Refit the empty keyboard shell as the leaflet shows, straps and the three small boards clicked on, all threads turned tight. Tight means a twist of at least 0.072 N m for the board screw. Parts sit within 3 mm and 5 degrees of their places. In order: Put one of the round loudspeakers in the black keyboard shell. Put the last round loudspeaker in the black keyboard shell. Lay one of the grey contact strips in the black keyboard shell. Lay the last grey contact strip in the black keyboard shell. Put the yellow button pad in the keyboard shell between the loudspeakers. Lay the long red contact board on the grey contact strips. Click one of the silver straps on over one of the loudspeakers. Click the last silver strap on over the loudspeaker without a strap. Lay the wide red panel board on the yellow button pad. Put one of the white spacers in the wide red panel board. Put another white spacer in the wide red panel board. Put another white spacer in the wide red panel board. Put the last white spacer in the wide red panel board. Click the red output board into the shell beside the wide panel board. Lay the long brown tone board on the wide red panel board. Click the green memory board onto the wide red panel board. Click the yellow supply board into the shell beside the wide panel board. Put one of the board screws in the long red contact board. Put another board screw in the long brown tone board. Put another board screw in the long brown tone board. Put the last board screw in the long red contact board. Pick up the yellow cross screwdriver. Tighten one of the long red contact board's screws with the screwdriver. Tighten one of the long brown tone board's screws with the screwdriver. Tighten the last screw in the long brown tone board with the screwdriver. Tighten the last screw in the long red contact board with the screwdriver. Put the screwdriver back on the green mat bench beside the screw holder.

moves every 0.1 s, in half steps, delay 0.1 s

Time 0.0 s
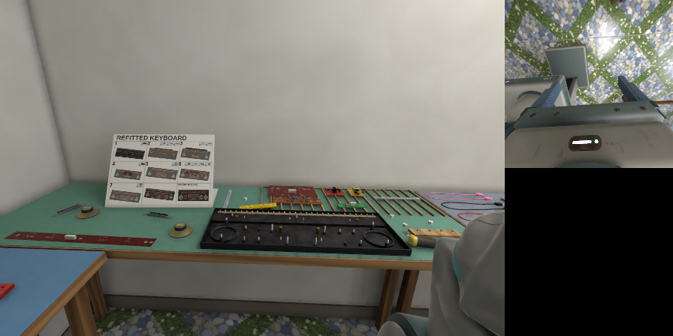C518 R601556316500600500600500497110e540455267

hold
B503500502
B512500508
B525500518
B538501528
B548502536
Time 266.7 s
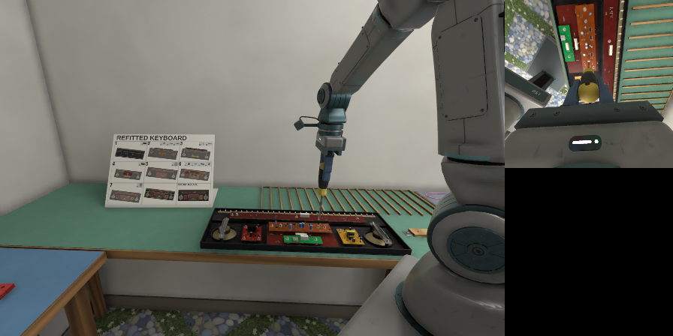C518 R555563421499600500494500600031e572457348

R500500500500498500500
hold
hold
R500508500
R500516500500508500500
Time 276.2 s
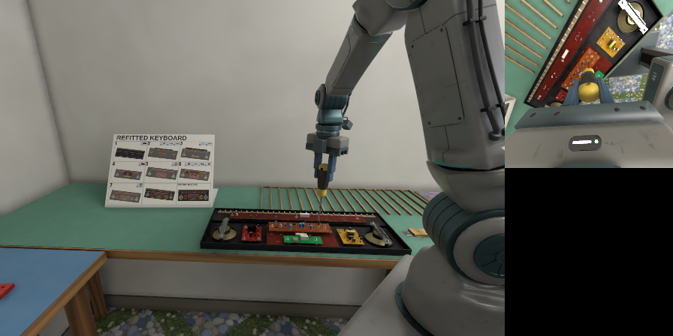C518 R554564421501600500579499439031e560459346

R503498501500374500500
R502500499500374500500
R502500499502374499500
R502500499502374499500
R501498502500374500500
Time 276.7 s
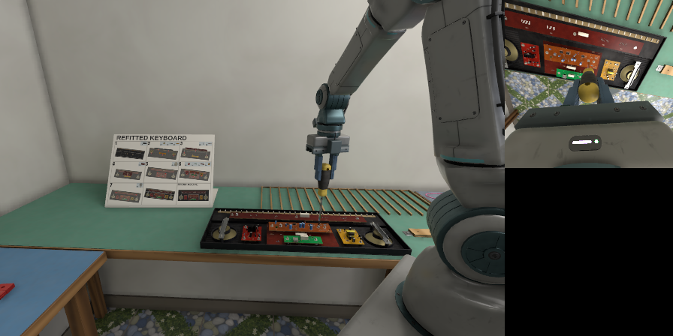C518 R554564421501600501590499543031e567457347

R501498502500374500500
R501500502500374500500
R502500499500374500500
R503498501502382499500
R501498502502422499500
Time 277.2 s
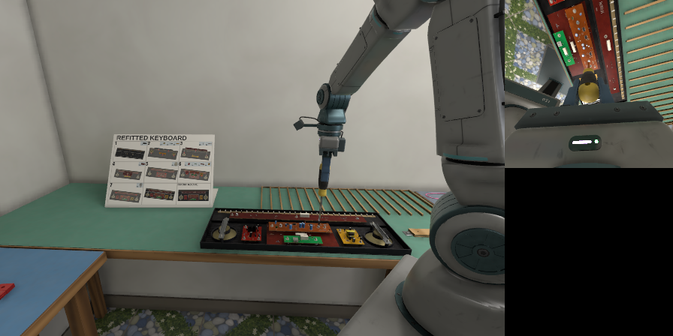C518 R555564422500600500505500600031e570457348

hold
hold
R500500500500500500500
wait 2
R500510500
R500518500499508503500
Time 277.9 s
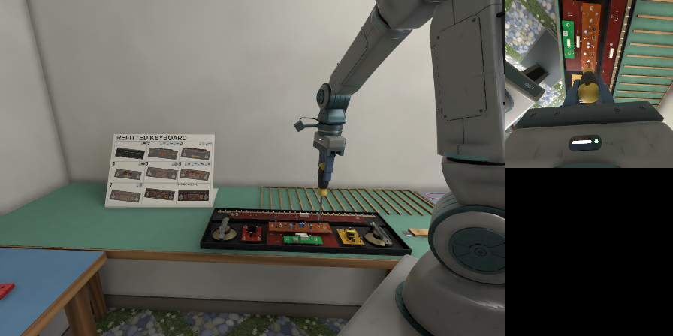C518 R555564422500600501491499600031e570457348

R500516500499548503500e480506504
R499506498498592501500
R499506496497620499500
R499506498497626499500
R499506498498628501500
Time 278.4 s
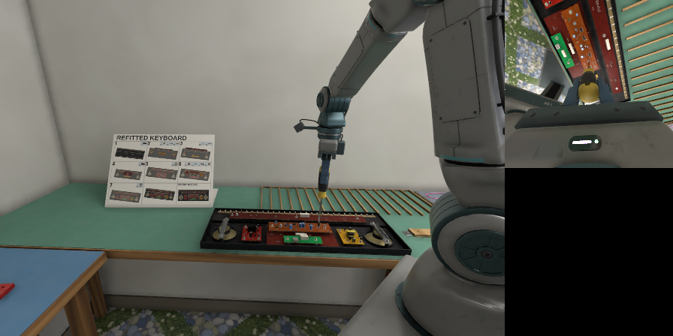C518 R555566421500600501551499586031e567458348

R499506496498628501500
R497506497498628501500e470506497
R497506499496628501500
R496506499496628499500
R496508499496628501500
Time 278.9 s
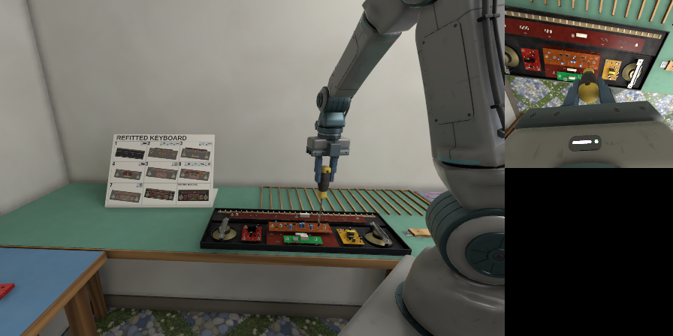C518 R555565421501600501600499494031e560459347

R497508497498628501500e455512495
R497508497498628501500e446516494
R495508497498628501500e439522494
R496508499496628501500e434526496
R497508499496628501500e428532497
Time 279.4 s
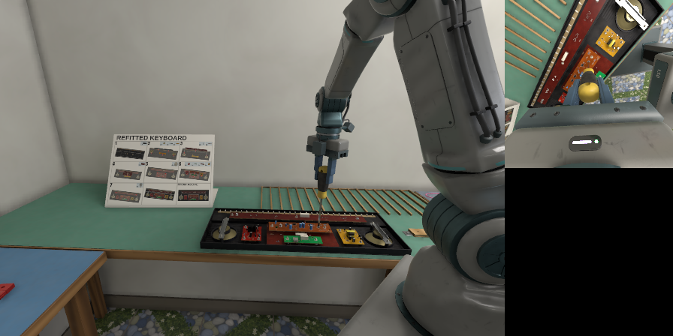C518 R554565422501600500540500408031e548463345

R497508499496626501500
R497508499496626501500
R496508499496628499500
R496508499496628499500
R497510497496628499500
